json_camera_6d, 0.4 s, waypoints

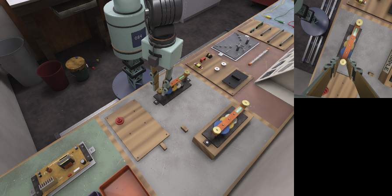R 59 -46 731, 4 60 80, 80 46 -39, 34. Camera 648, -4 -61 -79
{"arm": {"position": [0.059, -0.046, 0.731], "rotation": [0.596, -0.654, 0.467, 0.802, 0.456, -0.386], "gripper": 0.034}}

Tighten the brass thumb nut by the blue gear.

{"arm": {"position": [0.060, -0.047, 0.731], "rotation": [0.591, -0.656, 0.469, 0.806, 0.452, -0.383], "gripper": 0.014}}
